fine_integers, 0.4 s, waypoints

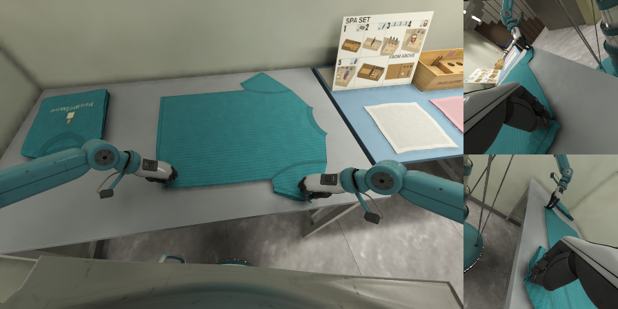R 364 -222 37, 6 2 -100, 29 96 4, 0, tips 14 35 125, 22 48 125, 4 49 125. L 390 236 32, 12 3 -99, -19 98 1, 0, tips 12 -38 125, 22 -51 126, 4 -53 127. Base. Head 3 56. Camera 119 4 613, 56 3 -83, 5 -100 0
36426,-22162,3708,4495,30514,435,0,1383,3527,12480,2172,4798,12491,366,4919,12538,39016,23566,3171,-2848,30017,314,0,1216,-3822,12549,2174,-5055,12564,439,-5315,12670,0,0,0,547,9778

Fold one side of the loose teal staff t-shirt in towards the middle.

35381,-22398,5064,4429,30523,374,0,1939,7398,10579,1722,2315,11129,528,3644,11761,37716,23293,4014,-2941,29863,311,0,1992,-7904,10459,1835,-2685,11308,494,-3851,11828,0,-1,0,574,9768
